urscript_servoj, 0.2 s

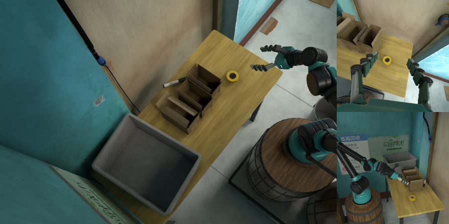R joints 38 -29 113 41 58 122, 598 -160 262, 76 12 -64, 15 -99 0, 86. Camera 345 534 1537, 30 -19 -93, -76 -64 -11
servoj([0.6567, -0.5136, 1.9639, 0.7148, 1.0149, 2.1226])
rq_move(66)

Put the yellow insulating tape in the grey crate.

servoj([0.5109, -0.4025, 2.1131, 0.5135, 0.9595, 2.3665])
